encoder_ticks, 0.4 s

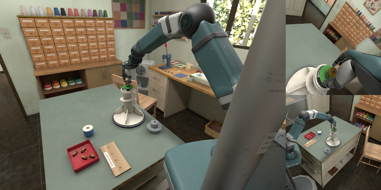R joints -23 35 84 24 0, 669 277 287, 0 0 -100, 92 39 0, 32, tips 16 15 125, 15 80 126, 7 44 66. Torso joints 693. Base. Camera -176 328 635, 87 -16 -46, -17 -99 2
1785,2447,3000,2324,2051,32,16,15,125,15,80,126,7,44,66,693,0,0,2048

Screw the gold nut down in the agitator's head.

1775,2425,3037,2307,2050,58,16,-2,124,15,97,125,7,44,74,693,0,0,2048
